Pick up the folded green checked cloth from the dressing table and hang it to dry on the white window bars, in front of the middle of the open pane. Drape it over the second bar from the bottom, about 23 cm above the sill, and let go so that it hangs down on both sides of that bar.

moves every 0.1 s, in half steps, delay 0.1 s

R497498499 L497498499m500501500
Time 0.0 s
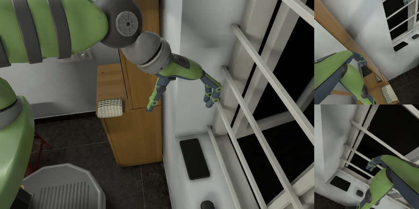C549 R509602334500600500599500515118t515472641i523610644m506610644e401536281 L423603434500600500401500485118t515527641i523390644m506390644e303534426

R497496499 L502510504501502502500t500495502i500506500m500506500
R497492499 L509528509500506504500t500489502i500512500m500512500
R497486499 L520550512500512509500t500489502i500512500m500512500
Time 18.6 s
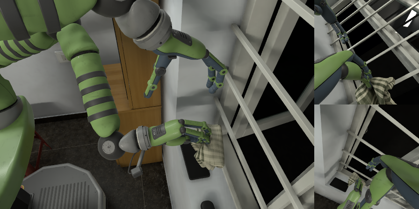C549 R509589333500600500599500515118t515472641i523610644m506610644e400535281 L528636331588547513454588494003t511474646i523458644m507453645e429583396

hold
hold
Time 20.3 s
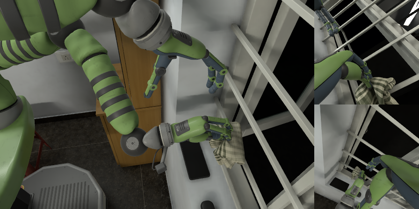C549 R509589333500600500599500515118t515472641i523610644m506610644e400535281 L544636334587547513454588494003t511474646i523458644m507453645e431589394

L535532506
L522530504
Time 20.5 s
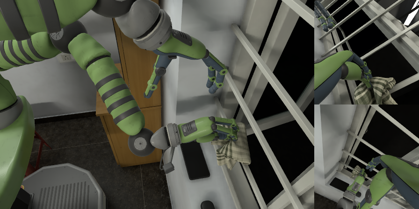C549 R509589333500600500599500515118t515472641i523610644m506610644e400535281 L548638335587547513454588494003t511474646i523458644m507453645e432592393

L514524504
hold
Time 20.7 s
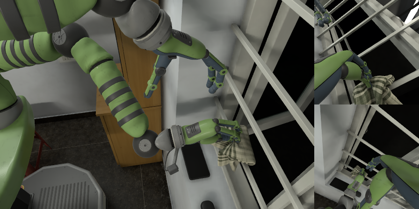C549 R509589333500600500599500515118t515472641i523610644m506610644e400535281 L551641335587547513454588494003t511474646i523458644m507453645e433595392

hold
hold
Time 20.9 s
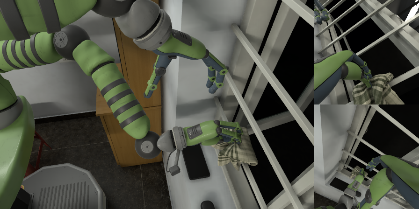C549 R509589333500600500599500515118t515472641i523610644m506610644e400535281 L552643335587547513454588494003t511473646i523458644m507453645e433596391

L498500501
hold
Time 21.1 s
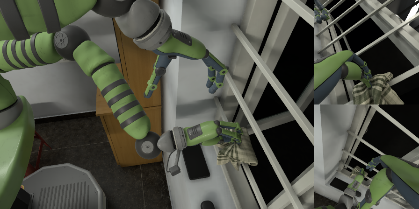C549 R509589333500600500599500515118t515472641i523610644m506610644e400535281 L552643335588547513454588494003t511473646i523458644m507453645e433596391

hold
hold
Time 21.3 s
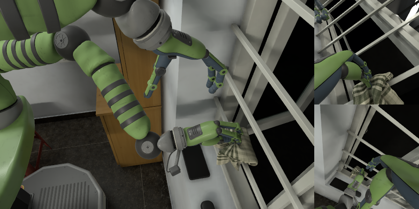C549 R509589333500600500599500515118t515472641i523610644m506610644e400535281 L552643335588547513454588494003t511473646i523458644m507453645e433597391

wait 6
L504498503
L508500503
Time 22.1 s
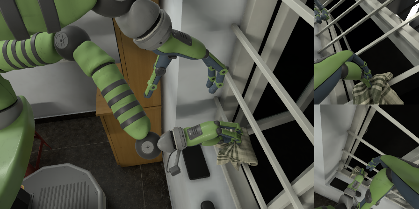C549 R509589333500600500599500515118t515472641i523610644m506610644e400535281 L552643335588547513454588494003t511473646i523458644m507453645e433597391

L508500503
L505500502
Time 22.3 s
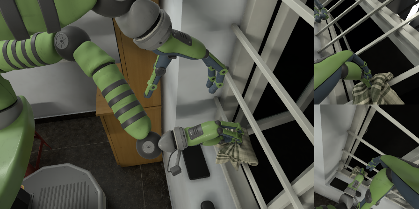C549 R509589333500600500599500515118t515472641i523610644m506610644e400535281 L553643335588547513454588494003t511473646i523458644m507453645e434597391

hold
hold
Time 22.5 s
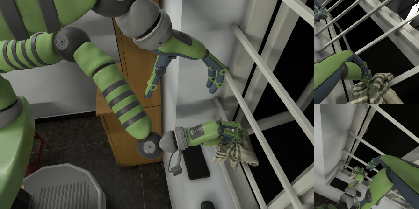C549 R509589333500600500599500515118t515472641i523610644m506610644e400535281 L553643335587547513454588494003t511473646i523458644m507453645e434597391

hold
hold
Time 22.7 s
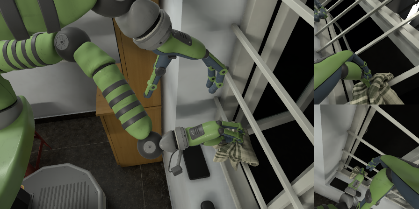C549 R509589333500600500599500515118t515472641i523610644m506610644e400535281 L553643335587547513454588494003t511473646i523458644m507453645e434597391

hold
Lt504487500i498505496m499504497
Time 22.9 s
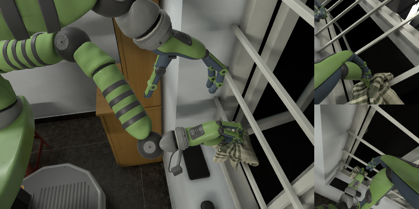C549 R509589333500600500599500515118t515472641i523610644m506610644e400535281 L553643335587547513454588494003t511473646i523458644m507453645e434597391

Lt504496501i499493499m499495499
Lt504502501i501486500m499490499
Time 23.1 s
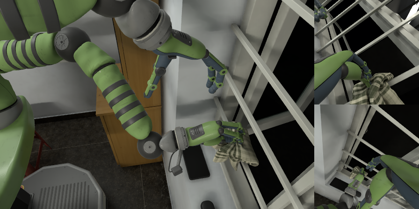C549 R509589333500600500599500515118t515472641i523610644m506610644e400535281 L553643335587547513454588494004t511473646i524456644m507452645e434597391

Li500487500m499491499
Lt502505500i500490500
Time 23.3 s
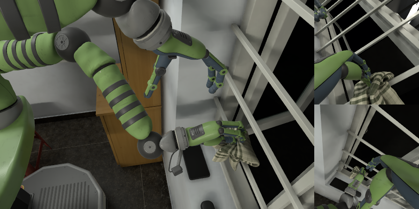C549 R509589333500600500599500515118t515472641i523610644m506610644e400535281 L553643335587547513454588494011t514472647i524447644m506446644e434597391

Li499497500m500498500
Lt501505499
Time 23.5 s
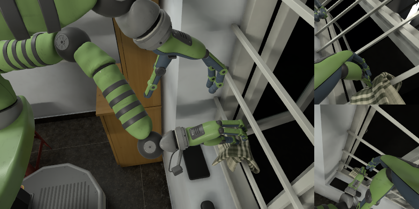C549 R509589333500600500599500515118t515472641i523610644m506610644e400535281 L553643335588547513454588494016t515473647i523441644m506442644e434597391

Lt501505499
Li500501500
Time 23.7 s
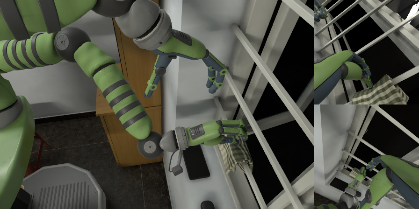C549 R509589333500600500599500515118t515472641i523610644m506610644e400535281 L553643336588547513454588494017t515474647i523442644m506442644e434597391

hold
Lt500505500
